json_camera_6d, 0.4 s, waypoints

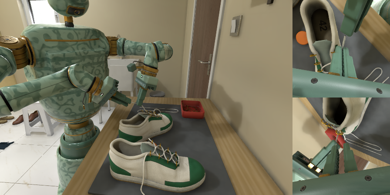R -79 18 628, 77 43 47, -64 55 54, 11. L -29 20 646, -30 92 24, -39 -35 85, 1. Base. Camera 406, 0 -93 -37
{"right": {"position": [-0.079, 0.018, 0.628], "rotation": [0.028, 0.720, -0.693, -0.637, 0.547, 0.543], "gripper": 0.011}, "left": {"position": [-0.029, 0.020, 0.646], "rotation": [-0.873, -0.161, -0.461, -0.387, -0.346, 0.855], "gripper": 0.001}, "base": [0.000, 0.000, 0.000]}

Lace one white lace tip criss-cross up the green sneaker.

{"right": {"position": [-0.067, 0.023, 0.602], "rotation": [-0.288, 0.914, -0.287, -0.635, 0.042, 0.771], "gripper": 0.011}, "left": {"position": [0.003, 0.010, 0.640], "rotation": [-0.743, 0.168, -0.648, -0.664, -0.315, 0.679], "gripper": 0.000}, "base": [0.000, 0.000, 0.000]}
